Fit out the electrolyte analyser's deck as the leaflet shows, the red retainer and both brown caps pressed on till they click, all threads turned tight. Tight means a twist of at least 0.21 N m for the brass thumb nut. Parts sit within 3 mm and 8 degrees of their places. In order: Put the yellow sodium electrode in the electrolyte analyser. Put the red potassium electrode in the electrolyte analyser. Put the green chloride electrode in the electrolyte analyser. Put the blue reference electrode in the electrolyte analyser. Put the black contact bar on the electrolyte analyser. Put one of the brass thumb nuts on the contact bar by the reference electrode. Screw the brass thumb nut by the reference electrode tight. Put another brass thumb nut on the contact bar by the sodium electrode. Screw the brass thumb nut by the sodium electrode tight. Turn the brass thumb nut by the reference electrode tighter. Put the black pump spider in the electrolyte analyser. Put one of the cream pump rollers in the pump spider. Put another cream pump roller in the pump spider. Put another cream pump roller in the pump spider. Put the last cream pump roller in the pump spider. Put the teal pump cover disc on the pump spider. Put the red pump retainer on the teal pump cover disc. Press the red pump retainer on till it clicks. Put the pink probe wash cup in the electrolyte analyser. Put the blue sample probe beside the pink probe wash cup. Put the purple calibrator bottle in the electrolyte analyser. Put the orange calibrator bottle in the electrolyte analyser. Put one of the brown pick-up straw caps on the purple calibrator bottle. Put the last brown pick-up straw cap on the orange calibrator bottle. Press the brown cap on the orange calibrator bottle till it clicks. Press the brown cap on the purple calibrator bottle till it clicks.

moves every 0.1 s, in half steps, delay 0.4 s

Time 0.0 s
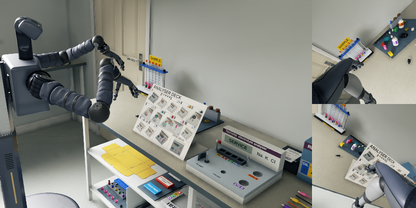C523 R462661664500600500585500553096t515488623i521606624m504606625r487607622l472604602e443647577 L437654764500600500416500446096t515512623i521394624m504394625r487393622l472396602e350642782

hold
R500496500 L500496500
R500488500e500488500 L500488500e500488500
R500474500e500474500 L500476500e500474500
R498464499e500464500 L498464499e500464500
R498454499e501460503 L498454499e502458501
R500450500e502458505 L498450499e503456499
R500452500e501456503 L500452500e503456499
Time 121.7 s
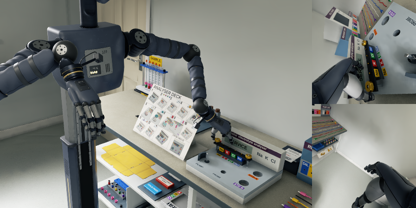C523 R456606468500600500566500424096t515488623i521606624m504606625r487607622l472604602e367592475 L590693606522591535413502549055t515501625i515406626m506456574r490460564l478461559e549599665

L510498467t505489502
L498500465t508488502
L483500467t512491502
L473502477t514497501
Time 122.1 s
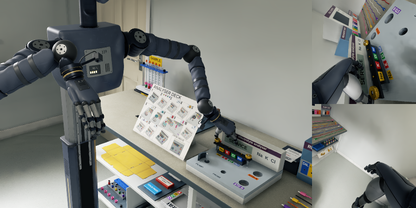C523 R456606469500600500566500425096t515488623i521606624m504606625r487607622l472604602e368592475 L595693606522591535413501549062t509508623i515406626m506456574r490460566l478461559e549600664

L469502491t515503501
L473502509t509508500
L476502517t505511499
L486500522t500511499
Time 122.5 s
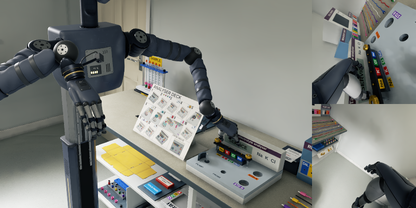C523 R457606469500600500566500424096t515488623i521606624m504606625r487607622l472604602e367592475 L596692600522591535414502550044t509490625i515406626m506456574r490460566l478461559e550602661

L495502527t496511499
R502500501 L505500525t494508499
R500500500 L513500522t492505499
L521500515t490501500
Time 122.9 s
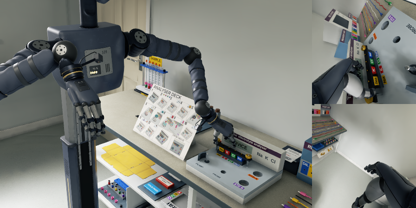C523 R456606468500600500565500424096t515488623i521606624m504606625r487607622l472604602e367592475 L590693600522591535413502550049t525495625i515406626m506456574r490460566l478461559e550602662

L524500506t491497500
R502500501 L527500496t490494500
L523500485t493492501
L517498475t498491501
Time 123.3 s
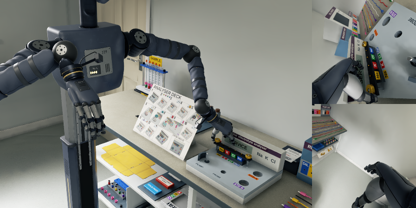C523 R456606468500600500566500424096t515488623i521606624m504606625r487607622l472604602e368592475 L591693605521591535413502549061t522507623i515406626m506456574r490460566l478461559e549600664

L507500470t503492501
L497498467t507492502
L484498469t510494502
R496500498 L475500478t513498502
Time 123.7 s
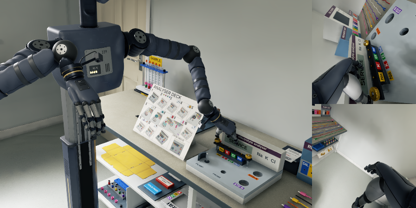C523 R456606469500600500566500425096t515488623i521606624m504606625r487607622l472604602e368592475 L596693605522591535413502549059t508506623i515406626m506456574r490460566l478461559e549600664

R498500499 L470502489t515504501
L468504502t516509501
L471504512t513514500
L479504523t508519499
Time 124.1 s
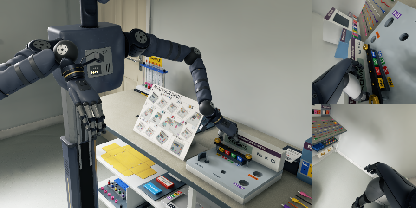C523 R457606469500600500566500425096t515488623i521606624m504606625r487607622l472604602e368592475 L596693601522591535413502550045t504492624i515406626m506456574r490460566l478461559e550602661

L492504529t501518498
L500502527t496513498
Lt495507499
Lt493500500
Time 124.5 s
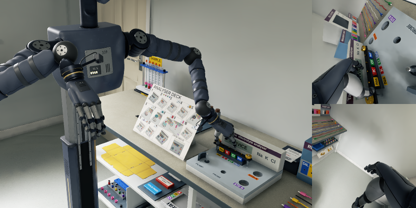C523 R456607468500600500565500424096t515488623i521606624m504606625r487607622l472604602e367592475 L591692599522591535413502550043t522489625i515406626m506456574r490460566l478461559e550602662

L498500495t494494501
Lt495493501
L504498502t497494501
L514498507t498493501
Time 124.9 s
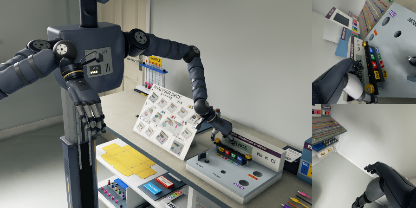C523 R456606469500600500566500425096t515488623i521606624m504606625r487607622l472604602e368592475 L591693605522591535413502549062t521509623i515406626m506456574r490460566l478461559e549600664

L523500507
L529500504t497491501
L528498494t497489501
L525498481t499487502
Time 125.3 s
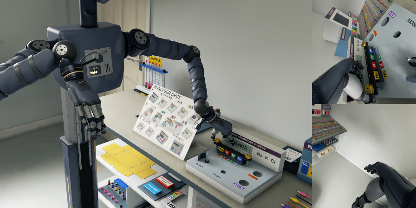C523 R456606469500600500566500425096t515488623i521606624m504606625r487607622l472604602e368592475 L591693604522591535413502550059t517506624i515406626m506456574r490460566l478461559e549600664

L516500472t503487502
L505500469t507489502e508506480
L494500472t509493501
L482502477t510499500
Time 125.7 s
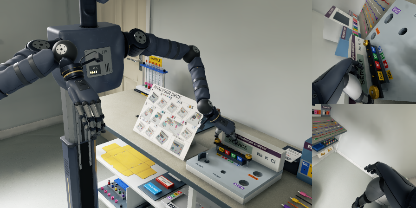C523 R456606469500600500566500425096t515488623i521606624m504606625r487607622l472604602e368592475 L594693606522591535413502549060t511506623i515406626m506456574r490460566l478461559e549600664

L477502488t507503500
L477500497t503506500
R499498502 L478500507t501508500
L481502515t500511499
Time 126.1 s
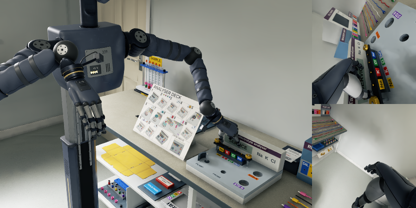C523 R457606468500600500566500424096t515488623i521606624m504606625r487607622l472604602e368592475 L596693600522591535413502550045t514491625i515406626m506456574r490460566l478461559e550601661

L486502524t498513499
L494502530t495513499
L504502531t492512498
L517502529t490508498
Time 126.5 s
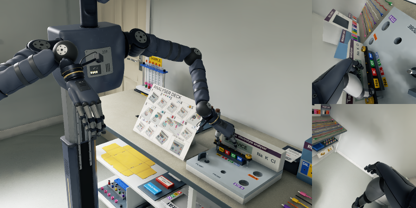C523 R456606468500600500565500424096t515488623i521606624m504606625r487607622l472604602e367592475 L592693599522591534413502550045t520491625i515406626m506456574r490460566l478461559e550602660

L524500519t490503499
L526500506t493498500
L525498495t494495501
L523498485t497493501
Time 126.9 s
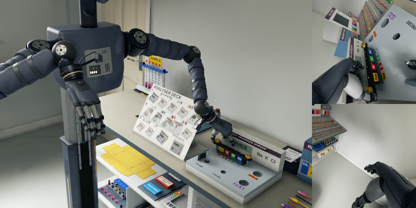C523 R456606468500600500566500424096t515488623i521606624m504606625r487607622l472604602e367592475 L590693603521591535413502549058t522504624i515406626m506456574r490460566l478461559e549601663

L516498477t501491501
L507500472t505490502
L496500469t508492502
L485500472t511495502
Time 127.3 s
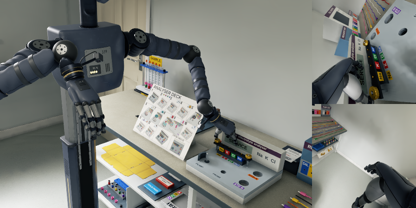C523 R456606469500600500566500425096t515488623i521606624m504606625r487607622l472604602e368592475 L594693606521591535413502549063t510509623i515406626m506456574r490460566l478461559e549600664

L476500481t513498501
L470500489t516503501
L469502500t516509501
L473504513t511513500
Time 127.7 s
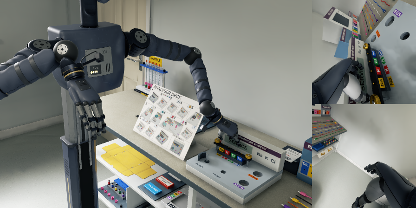C523 R457606469500600500566500425096t515488623i521606624m504606625r487607622l472604602e368592475 L597693601522591535413502550050t504497623i515406626m506456574r490460566l478461559e550602661

L483504525t505515499
L495500527t500511498
L505500525t497508499
L514500521t495505499
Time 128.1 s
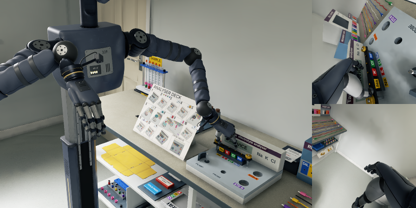C523 R456606468500600500565500424096t515488623i521606624m504606625r487607622l472604602e367592475 L592693599522591535413502550045t521491625i515406626m506456574r490460566l478461559e550602661

L520500513t493501500
L523500503t492497500
L526498493t490494501
L526498484t491491501
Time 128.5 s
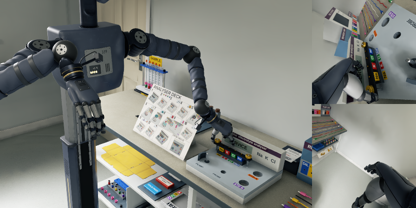C523 R456606469500600500566500424096t515488623i521606624m504606625r487607622l472604602e367592475 L591693604522591535413502549059t525505624i515406626m506456574r490460566l478461559e549601664

L522498475t495488501
L509502469t501488502
L496500469t505491501
L483500471t508494501
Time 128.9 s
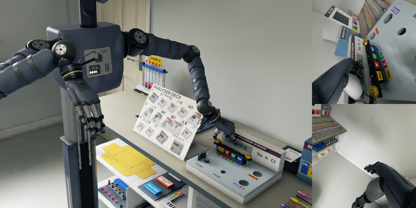C523 R456606469500600500566500425096t515488623i521606624m504606625r487607622l472604602e368592475 L595693606522591535413501549064t513510623i515406626m506456574r490460566l478461559e549600664

L474500480t511498501
L470500489t513503501
L470502501t512509501
L476504512t509513500
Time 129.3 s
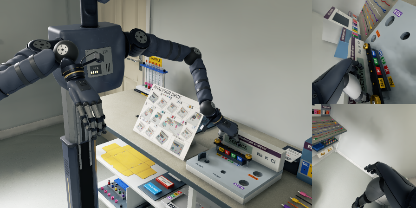C523 R457606469500600500566500425096t515488623i521606624m504606625r487607622l472604602e368592475 L597693602522591535413502550051t506498623i515406626m506456574r490460566l478461559e550602661

L480506521t507517500
L489504530t501518499
R500498504 L497502528t496515498
L502502519t493510498
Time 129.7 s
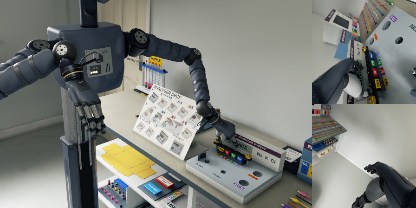C523 R456606468500600500565500424096t515488623i521606624m504606625r487607622l472604602e367592475 L592692599522591534413502550041t517487625i515406626m506456574r490460566l478461559e550602661

L502502505t492504499
R501500498 Lt493499500
Lt495494501
Lt498493501
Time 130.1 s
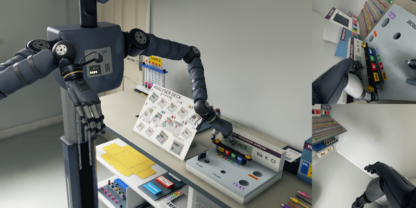C523 R456606469500600500566500424096t515488623i521606624m504606625r487607622l472604602e367592475 L591693604522591535413502549060t523507624i515406626m506456574r490460566l478461559e549601664

Lt499492501
L501498498t499492501
Lt499492501
Lt499491501
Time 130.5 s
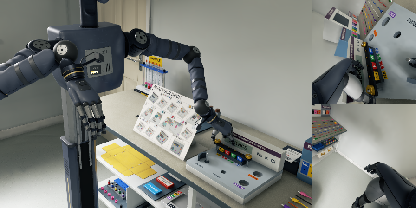C523 R457606469500600500566500425096t515488623i521606624m504606625r487607622l472604602e368592475 L591693604522591535413502549061t516508623i515406626m506456574r490460566l478461559e549601664

hold
Lt499490501
Lt499489501
L512498504
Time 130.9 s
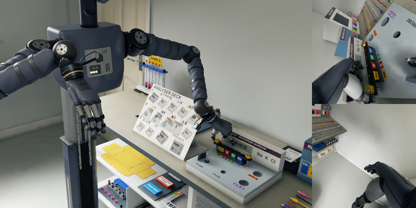C523 R456606469500600500566500425096t515488623i521606624m504606625r487607622l472604602e368592475 L590693604522591535413502549058t515505624i515406626m506456574r490460566l478461559e549601664

L519498507t500489501
L526498506t499488501
L530498498t498487502
L530498486t499486502
L523500476t503486502
